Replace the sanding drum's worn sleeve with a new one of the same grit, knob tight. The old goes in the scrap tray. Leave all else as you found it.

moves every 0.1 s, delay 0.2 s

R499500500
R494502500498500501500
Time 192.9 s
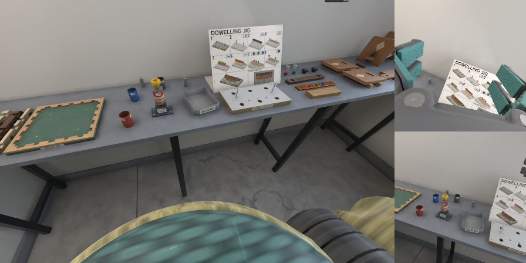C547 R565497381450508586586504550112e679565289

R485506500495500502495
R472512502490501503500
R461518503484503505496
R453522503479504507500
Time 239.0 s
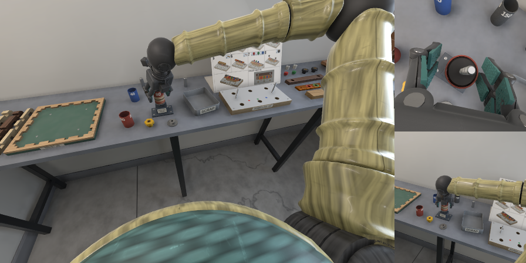C547 R460584389469583546583500556070e596513359

hold
hold
hold
hold
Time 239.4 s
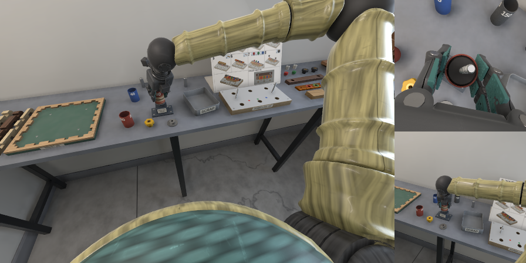C547 R460584389469583546583500556042e596513359

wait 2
R499491500
R499482500
R500473500
R500469500e503491493
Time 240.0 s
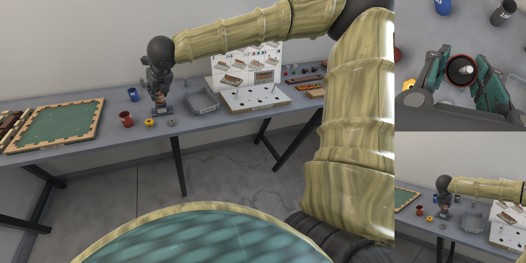C547 R460580389469583546583500556043e596511357

R500466500e503490493
R499465500e502489493
R499466500
R501468500
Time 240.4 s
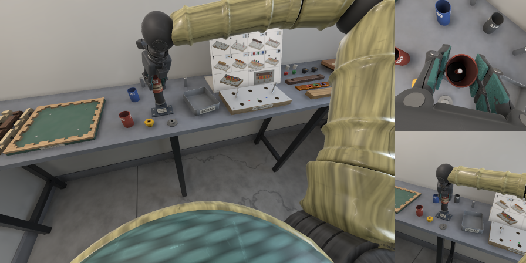C547 R460566389468583546583500556042e598507354

R510477503500502500500
R521487507500503500500
R534502512500505500500
R544514515500507500500
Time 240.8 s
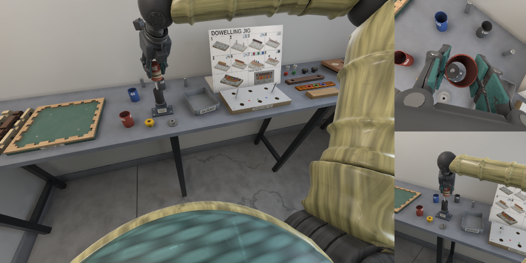C547 R465556390470583547584500554042e602504351

R548523516500508500500e537520492
R547526516500509499500e534521493
R545530516500510499500
R543531514500509500500
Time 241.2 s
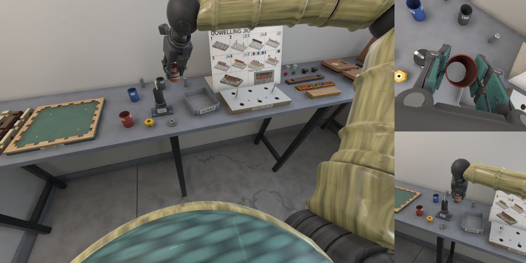C547 R484564397475583550590500545042e617511347

R541533513500508500500
R538534512500508500500
R525530508500506499500
R513523504500503499500
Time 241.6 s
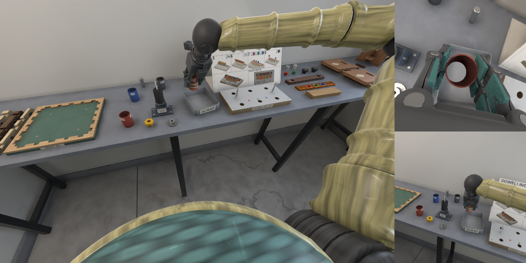C547 R502578403481583553594501533042e629520344

R504511501
hold
hold
R499499500
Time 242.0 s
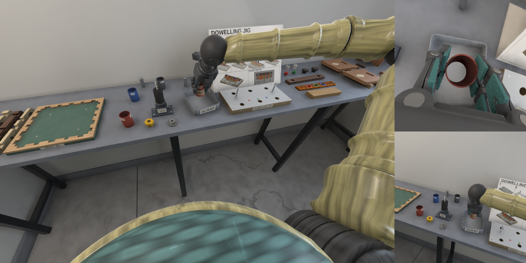C547 R506585404483583553595500530042e631523344

hold
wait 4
R499510500
R499520499e499511506
R499525499
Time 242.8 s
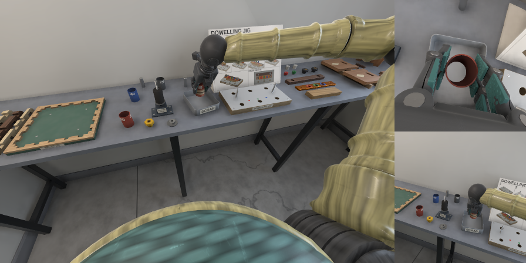C547 R506586404483583553595500530042e631523344

R500525500
R500520499
R500514499
R500506500
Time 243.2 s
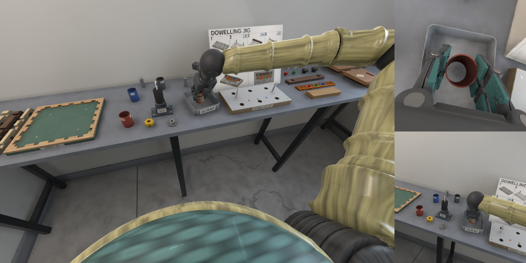C547 R506596404483583553595500531042e631528346

hold
hold
R499500499500500500516
hold
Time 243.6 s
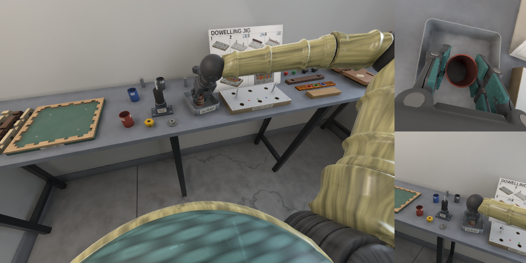C547 R506598404483583553595500530042e631528347

hold
R500499500
R500498500
R500491500
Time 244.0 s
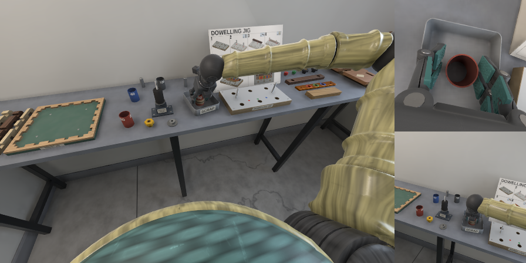C547 R506598404483583553595500530058e630528347

R500482500
R499470500
R498462499
R492456496500498500500
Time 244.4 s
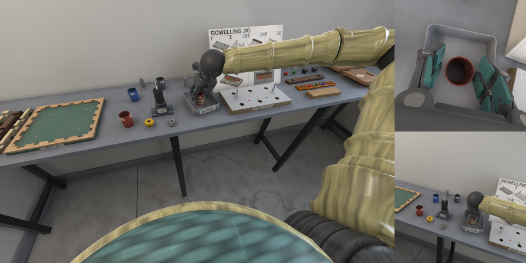C547 R506591404483583553595500530058e631525345

R484453492500496500503e492481496
R473455488500495499503e483479502
R464462484499494499500
R457469481499492500500
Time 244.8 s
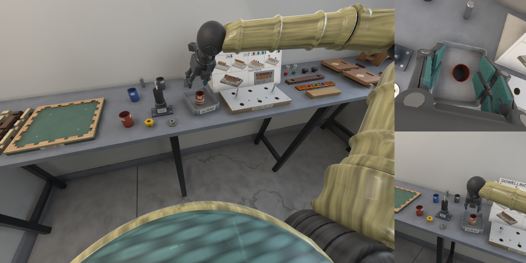C547 R499572401480583552594500535061e627517344

R454474479500492500500
R452479478500492500500
R450484477500491500504
R448488476500491500500e462486511
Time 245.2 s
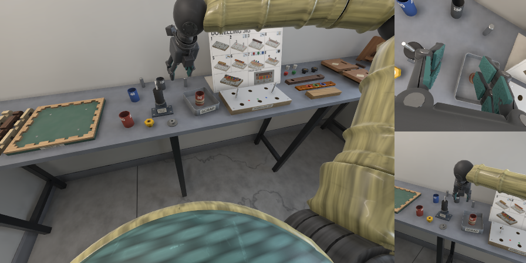C547 R480560392475584549589500545061e613507347

R449493476500491501500e461490512
R449498476500491501500e460491512
R449502476500491501500
R449509476500491501500
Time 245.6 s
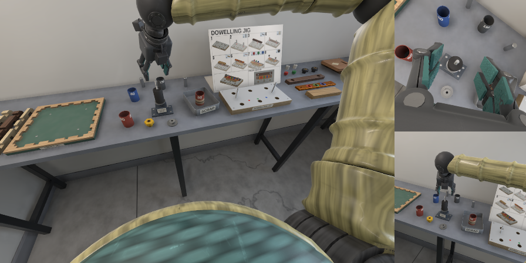C547 R458556382469583545582500557065e596501351

R451515477500491501504
R454523479501492501500
R460531482501493501500
R469541485500493501500e470516515
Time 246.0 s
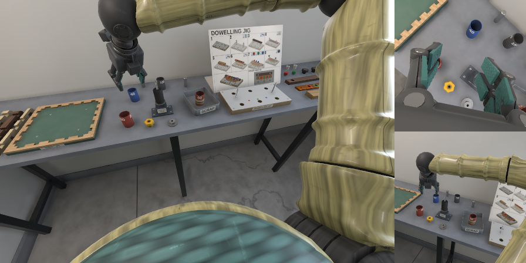C547 R437563372463583542575500567069e577499356

R479545490500494501500e478521516
R489538495500495501500
R496527498500497501500
R500514498
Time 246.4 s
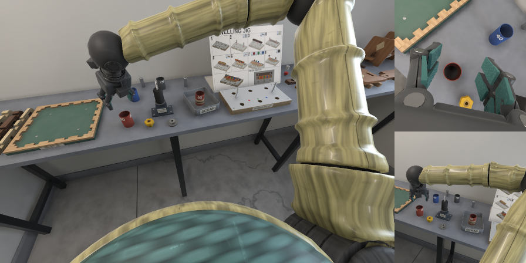C547 R427580368459583539569500573069e566506362

hold
R500500500
hold
R500501500500500500497
R500509499
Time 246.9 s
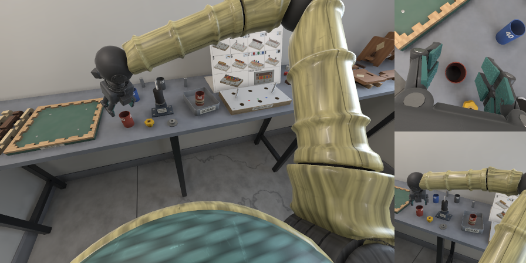C547 R427583367458583538568500573069e566508363

R500519499500500500491
R500527500
R500529500
R500524499
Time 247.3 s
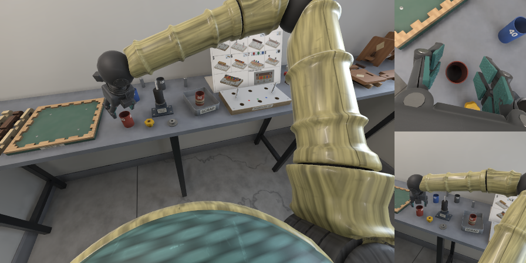C547 R427589367458583538568500573060e564510364

R500517499
R500510499
hold
R500500500
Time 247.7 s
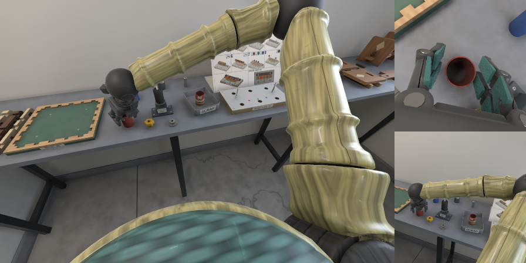C547 R427598367458583538568500573060e563514366

R500499500500500500480
hold
hold
hold
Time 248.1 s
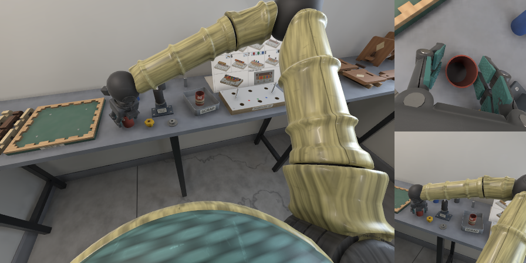C547 R427598367458583538568500573052e563514366

hold
hold
R500494500
R501486500
R504472503500501500500e510489493
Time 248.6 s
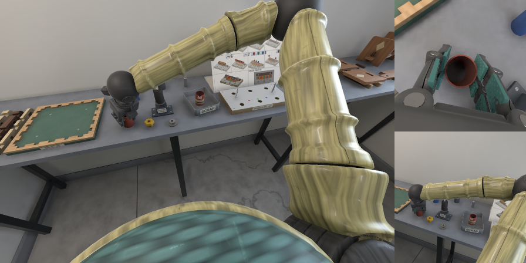C547 R427598367458583538568500573042e563513366

R509460506500503500500e516484490
R517453511500505500500e522481487
R523453515500506500500e526481485
R527456519500507499500e530485486
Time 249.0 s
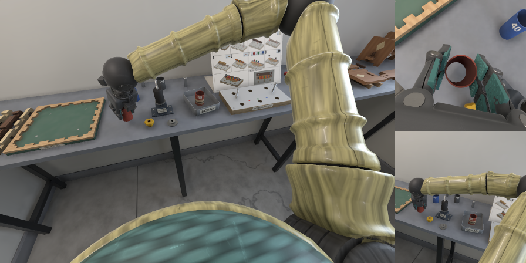C547 R430585369459583539570500571042e570507362

R531457521500507499500
R533460522500507500500
R535463523501507500500
R536469524501507500500
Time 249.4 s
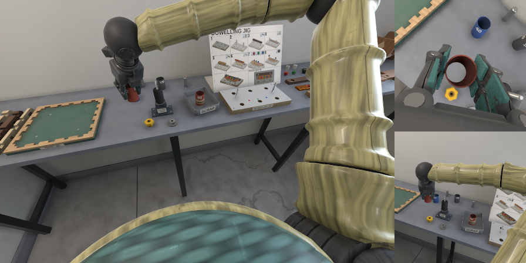C547 R442566377464583543576500564042e584502356

R534476523500506500500
R527488518
R517500512500502499500
R507504505
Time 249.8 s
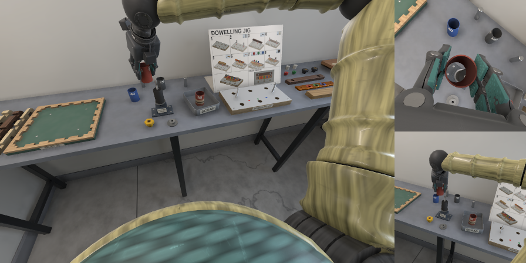C547 R457554387467582546582501557042e596501351

hold
hold
R500500500
hold
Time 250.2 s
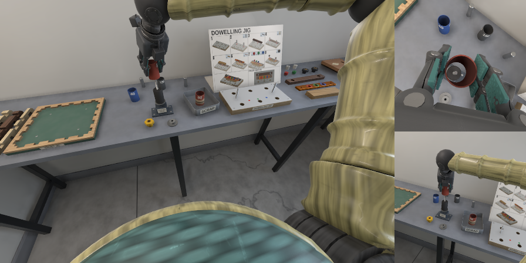C547 R460555389468583547583500556042e598501351

hold
R500511499
R500523499e501510507
R500528500
R500527501
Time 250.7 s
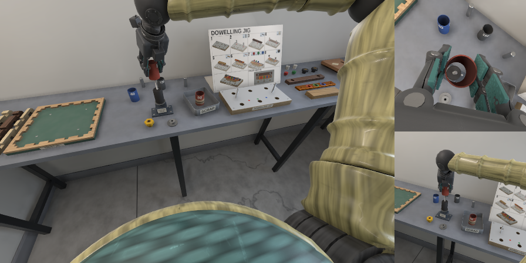C547 R460558389468583547583500556042e598503353

R500521499
R500516499
R500517500
R500521500
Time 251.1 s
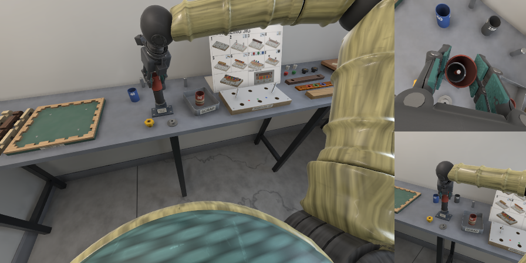C547 R460568389468583547583500556042e597507355

R500525499
R500526499
R500521500
R499514500
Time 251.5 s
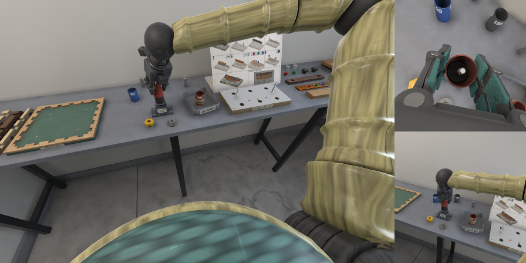C547 R460578389468583547583500556042e596510357

R499506499
R500502499
hold
hold
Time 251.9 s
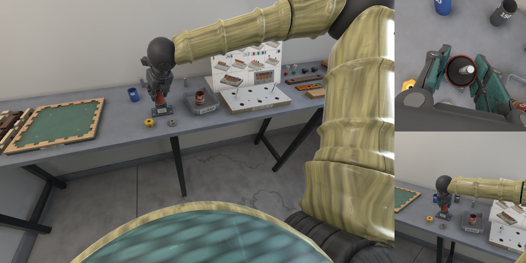C547 R460583389468583547583500556042e596511358

R500500500500500500524
hold
hold
hold
R502500496
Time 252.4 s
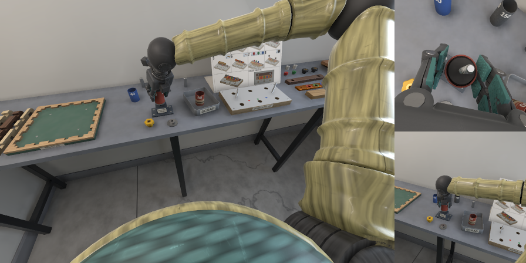C547 R460583389468583547583500556066e596511358

R507500488e509502498
R514499479
R520499472
R522504468500500500490
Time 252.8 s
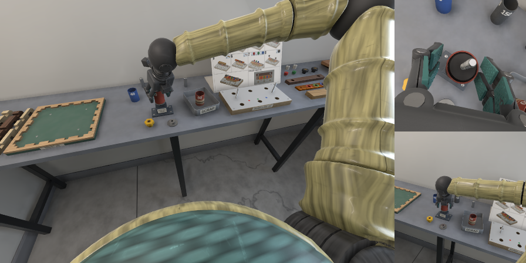C547 R463583385468583547583500556066e600512357

R523513467499500499500
R518520475498501499485
R510524486
R504520495499500499500
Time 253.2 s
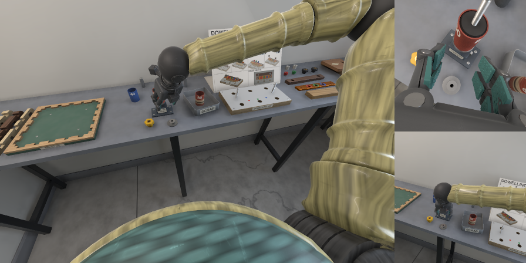C547 R472587372469583546583500556052e607512354

R501510499
R500502499
hold
hold
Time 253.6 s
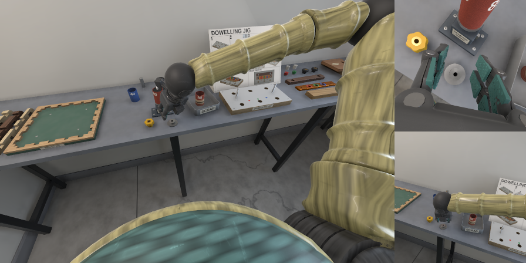C547 R474593370469583546583500556050e607514354

R500508500500500500490e499507504
R500515500
R500518500
R500513500
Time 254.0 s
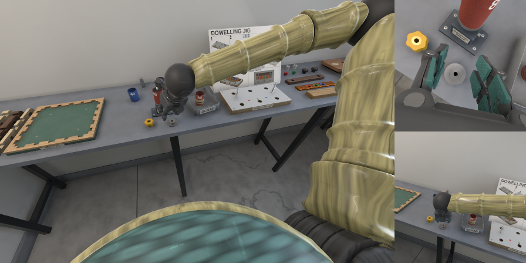C547 R474596370469584546583500556042e606516356

R500507499
hold
hold
R499500500500500500481
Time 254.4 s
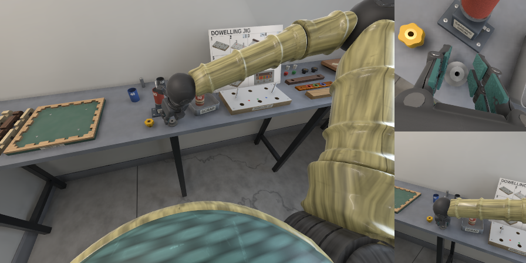C547 R474600370469583546583500556040e606518357

hold
hold
R500500500
hold
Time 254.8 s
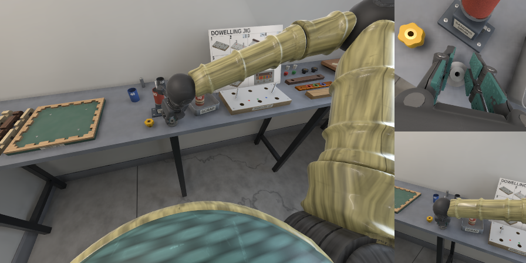C547 R474600370469583546583500556025e606518357

R500500500500500500495
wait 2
R500494500
R500486500
R499472500
R498460502
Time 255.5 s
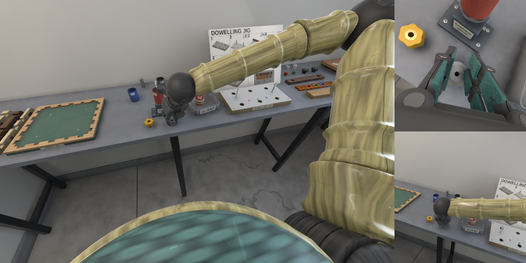C547 R474598370469583546583500556025e606517356

R496452504e505481487
R495449506e503483488
R492449511e499484490
R489451515
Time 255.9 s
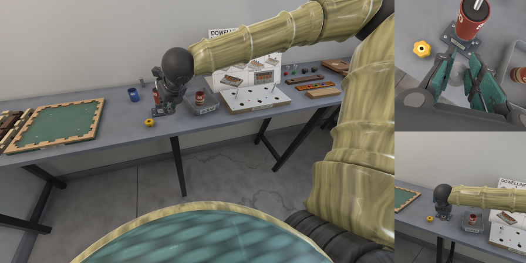C547 R473579372469584545583500556025e608509351

R484455519
R480460524
R478472528
R478484529
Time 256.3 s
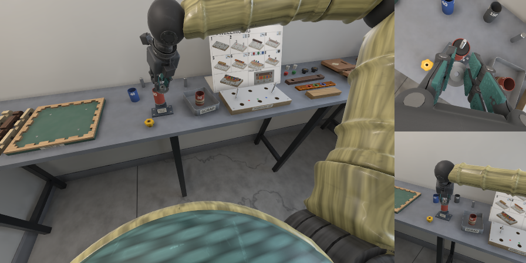C547 R467559380469584545583500556025e604502349

R484499521
R490508512
R496508505
hold
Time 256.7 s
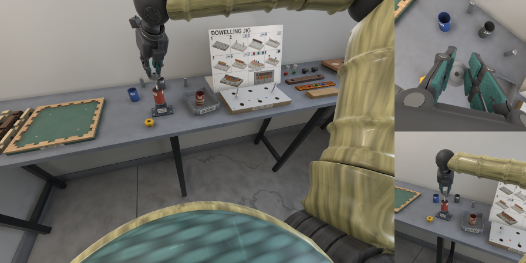C547 R460557389469584545583500556025e597502352

hold
hold
hold
R500500500
R500502500
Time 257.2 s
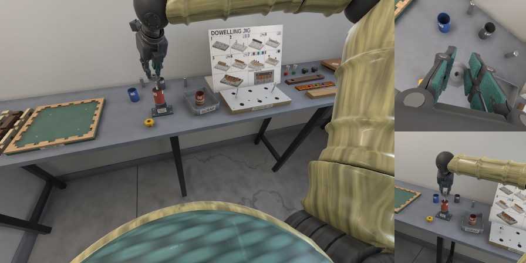C547 R459558389469583546583500556025e596502352

R501504501
R501505501
R500505500
R500505499
R500505499
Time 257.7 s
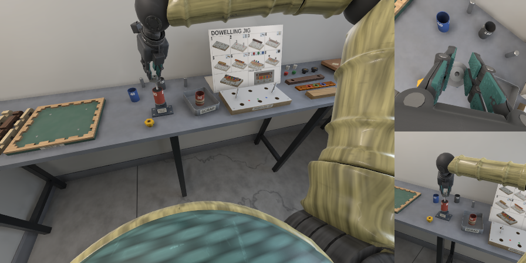C547 R460560390469583546583500556025e596503352

R500504499
R500504500
R499505500
R499505500
